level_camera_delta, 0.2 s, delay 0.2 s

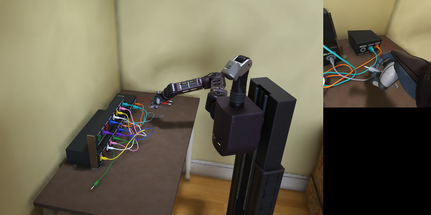R -40 940 1702, -39 91 -15, -35 0 94, 2, tips 16 28 91, 18 47 92, 5 38 53, -9 36 47, -18 35 42. Base. Camera 1054, 1 48 88, 100 -1 0

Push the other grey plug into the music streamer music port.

R466512538500536500498t502509496i499492494m500500500r499499500l500500500
